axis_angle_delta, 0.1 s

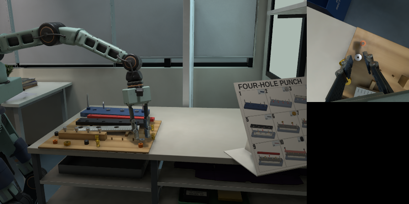R 704 -278 45, 9 -18 -98, -91 -42 -1, 35. Base. Camera 684 -1317 439, 6 97 -25, 100 -7 -2

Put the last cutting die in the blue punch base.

position: 0.1 -0.2 -0.7; rotation: -0.70 0.09 -0.71 0.3
base: 0.0 0.0 0.0
